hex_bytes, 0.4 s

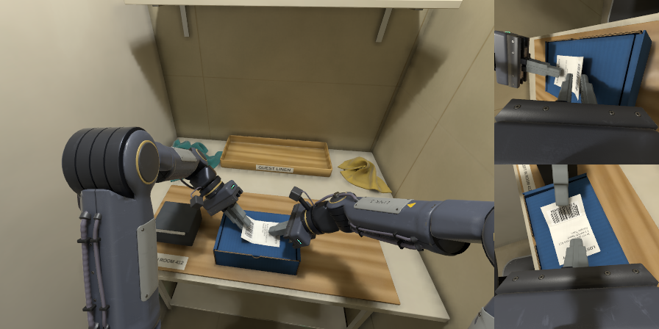R 76 561 390, -64 71 28, 39 -1 92, 0. L -9 544 405, 64 68 -36, -70 71 10, 13. Base. Camera 663, 0 63 78, 100 0 0

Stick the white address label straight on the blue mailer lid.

97878D8FD800800800FFF85D82B55F84A7BC6D5E11800800800
